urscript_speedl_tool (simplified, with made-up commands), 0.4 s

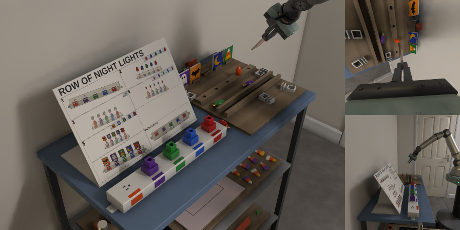R 333 635 1294, -30 82 50, -61 -56 56, 5. Base. Camera 1703, 0 61 80, 100 0 0

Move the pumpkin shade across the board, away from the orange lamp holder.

speedl(in_tool([-0.056, -0.190, 0.081, -0.14, -0.01, 0.05]), a=5)
rq_move(255)
set_base([0.000, 0.000, 0.000])
